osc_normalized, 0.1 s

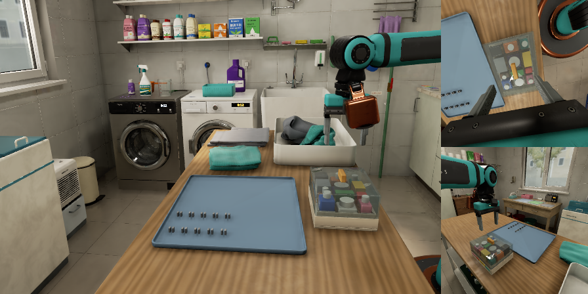R 486 204 1032, 0 0 -100, -99 -13 0, 80. Base. Camera 541 1150 1293, 28 -91 -29, -96 -29 -3

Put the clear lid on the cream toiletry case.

[0.000, 0.000, 0.000, 0.000, 0.000, 0.000, -0.46, 0.000, 0.000, 0.000]
